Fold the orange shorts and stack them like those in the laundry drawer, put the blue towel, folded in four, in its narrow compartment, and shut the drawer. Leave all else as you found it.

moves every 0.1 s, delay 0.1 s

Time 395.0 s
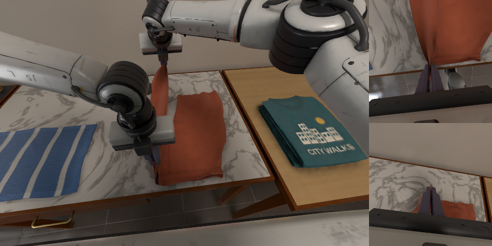C552 R476576393491577563599500515004e543518305 L476599292500600500599500514006e405506286 E495552

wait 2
R515505502 L511502501
R530510504 L521504502
R538513505500501500500 L526505503500501500500
R537513505 L526505503
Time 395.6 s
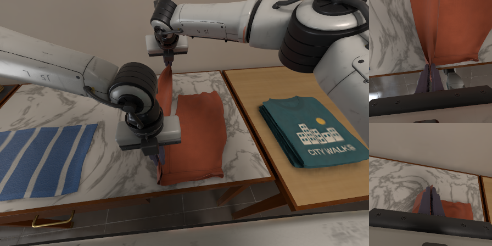C552 R483578394491577563599500515004e549518306 L481600292500600499599500514006e410506288 E495552

R535512505500501500500 L524505503
R536512505 L524506502500501500500
R537512505500501500500 L525505502
R536513504 L525505503
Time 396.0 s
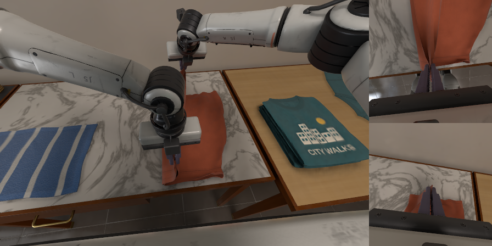C552 R498584396491577563599500513004e562519307 L491602293500600499599500513006e421508292 E495552

R530516504499501500500 L522508503
R525521504498500499500 L520512502
R523523504497500499500 L518513502
R523523503497500500500 L518513502
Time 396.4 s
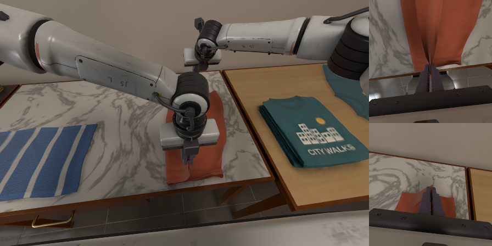C552 R512591397492578562599500513004e572522306 L501605295500600500599500512006e431511295 E495552

R523522503497500500500 L518512502
R522523503497500499500 L518513501
R523523503497501499500 L518513501
R522522503497501500500e505507499 L518512502
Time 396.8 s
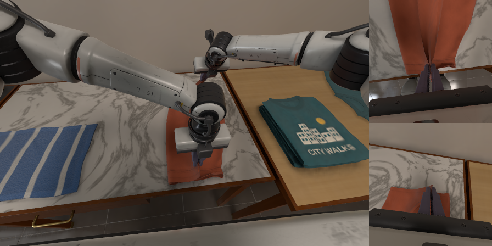C552 R522601398492581558599500513004e576528306 L509611295500600499599500512006e439516296 E495552

R518521503498500500500e504507499 L515512502
R513520503 L511511501
R510521502 L509511501
R510521501 L509511501
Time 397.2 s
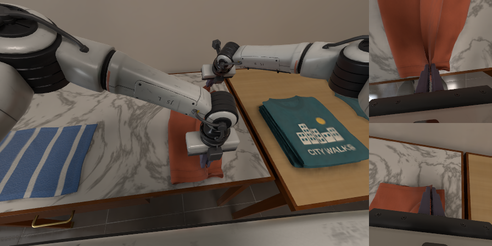C552 R529611399493583555599500512004e578532305 L516616296500600499599500512006e446520296 E495552

R511521501 L509512501
R510519502 L509511501
R506512501 L506506500
R502504500
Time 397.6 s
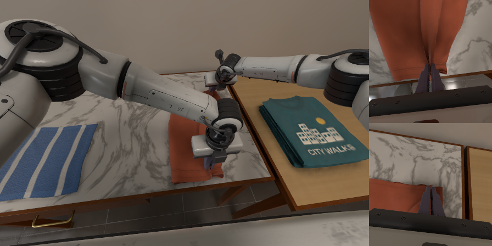C552 R534620400493583555599500512004e579537305 L519621297500600500599500512006e451524296 E495552

hold
hold
hold
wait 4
R500502501499500506500 L501502500
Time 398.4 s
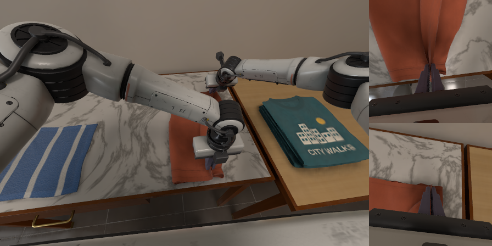C552 R535621400493583555599500512004e579537305 L520622297500600500599500512006e451524296 E495552

R500503501498500511500 L502504500
R502504501499500514500 L503506500
R501504500499500514500 L503506500501500500505
R501504500498500514500 L502504500
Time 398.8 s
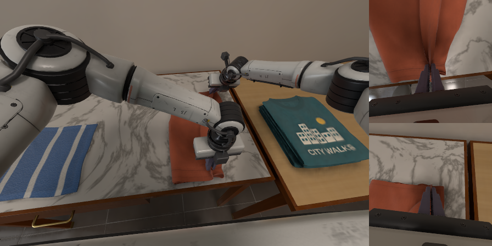C552 R535622400482582554598513512004e583540303 L521623297500600500599500512006e452525296 E495552

R500503501499500513518 L501501500500500500516
R500501501500500508500
L500500500
hold
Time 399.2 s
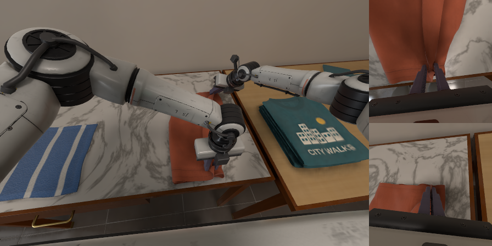C552 R535623400468579552595530512004e587545301 L521624297500600500599500512022e453526296 E495552

R500501500
hold
hold
hold
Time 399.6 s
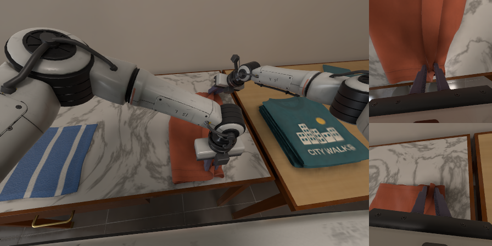C552 R535623400468579553595530512022e587546301 L521624297500600500599500512022e453526296 E495552

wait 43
Le497510501
Re500499500 Le491525503
Le488533502
Le490535500
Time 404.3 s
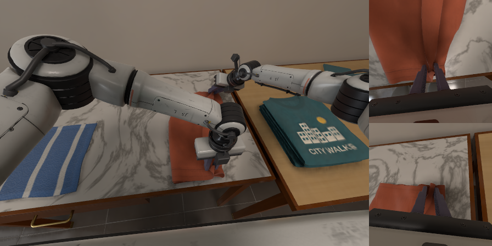C552 R535622400468579552595530512022e588545301 L521624297500600500599500512022e451530297 E495552

Le492535498
Le494535496
R502499500 L502499500e498529495
R507500500 L506500501e505517496
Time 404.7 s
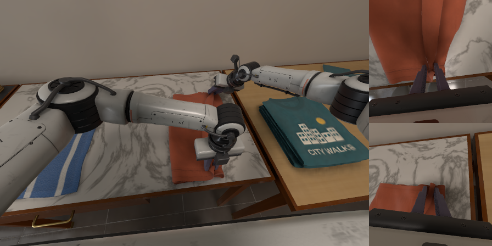C552 R535623400468579553595530512022e587545301 L521624297500600500599500512022e447546296 E495552

R512500502 L511500502
R515500502 L513500502
R515500502 L513499501
R514499502 L513499501
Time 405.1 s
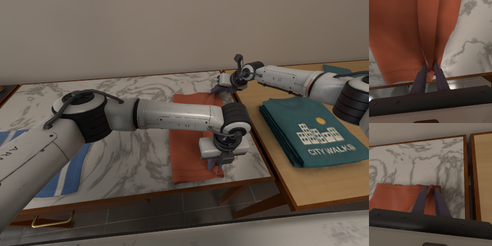C552 R539623401468579553595530512022e589546300 L525624297500600500599500512022e450550294 E495552

R514499502 L513499501
R515500502 L513500501
R513496500500500499503 L511496501500500500503
R509484496501500494500 L505485501
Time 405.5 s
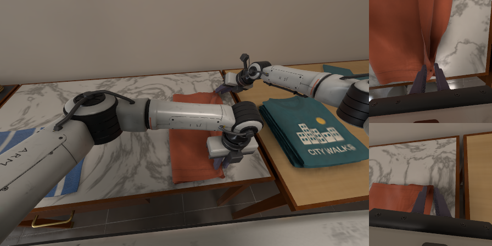C552 R546623402468579553595530512022e591546299 L531624298500600500599500512022e456550293 E495552

R506473492501500488506 L498474501501500500505
R505468490501500486500 L496470500
R505468489502500486500 L496470499
R506469490502500486500 L496470499
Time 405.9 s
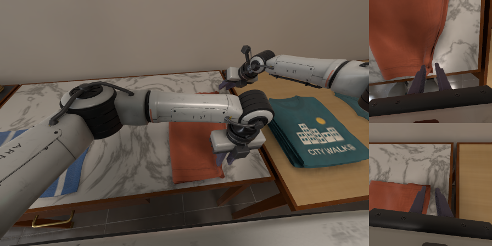C552 R549613399479582554598517513028e595536298 L531614298500600501599500512027e457545294 E495552

R505472491501500488500 L496474500
R502484495500500493500 L498486500
R501496499500500498503 L500496500499500500503
hold
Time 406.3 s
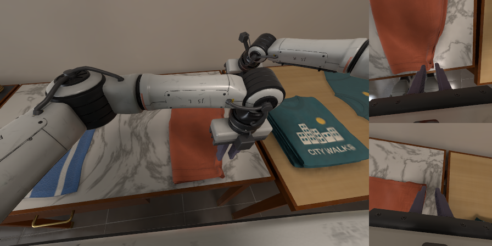C552 R551601395493583556599500513028e597527298 L530604298500600501599500512027e455540296 E495552

hold
hold
hold
hold
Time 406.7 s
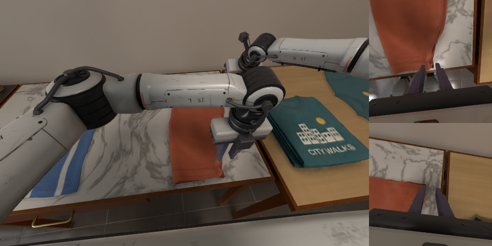C552 R551602395493583556599500513031e597527297 L530604298500600500599500512030e455540295 E495552

R500499494498500500503 L490500499500502500500
R500497488496500499507 L479499498500504500506
R500494484494500499500 L471498498500505500500
R501494481493500499504 L468497497500506500509
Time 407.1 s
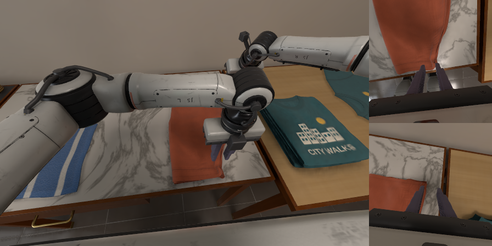C552 R551601392494585552599500513038e597527297 L524604297500600500600500508030e451540296 E495552

R502493479493500499500e505490496 L464497497500506500500
R501493477492500499503e504488496 L460497497500507500503
R501492475492500499500 L456497497500508501500
R501492474491500499504 L454497496500508501503
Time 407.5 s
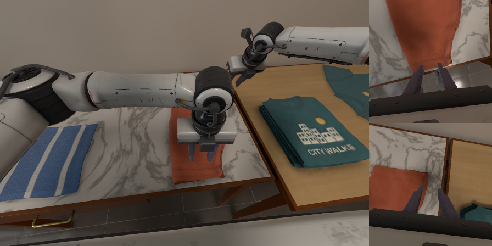C552 R551598382495590543599500513045e599523295 L508603296501600501600499498042e435540297 E495552

R501492474491500499500 L453496496499508501500
R501492474491500499504 L451496496499509501503
R502492474491500499500 L450497496499509501500
R502492475491500499504 L451497496500509500503
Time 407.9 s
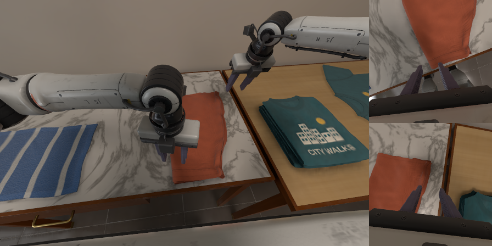C552 R552594371496595531599500513053e602520293 L487601294500600501599500485048e414539294 E495552

R501493478492500499500 L452497496500508500500
R500494480493500499503 L453497496499508501503
R501495483494500499500 L456497496499508501500
R501495487495500499500 L459497496500507501503
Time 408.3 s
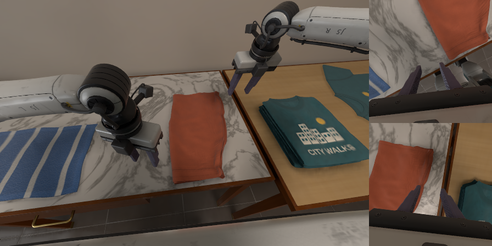C552 R552591362497598520599500513060e603517292 L466600293501600500596499473054e394538284 E495552

R501497492 L463497497500506501500
L466497498500506501503
R500501500 L471498498500506501500
L476499498499504500500
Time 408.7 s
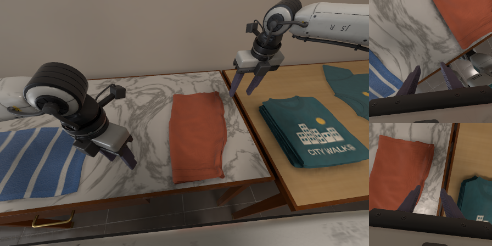C552 R553590359498598517599500513060e604517291 L450598292500600501593500464060e379537271 E495552

L486499498499502500500
hold
hold
hold
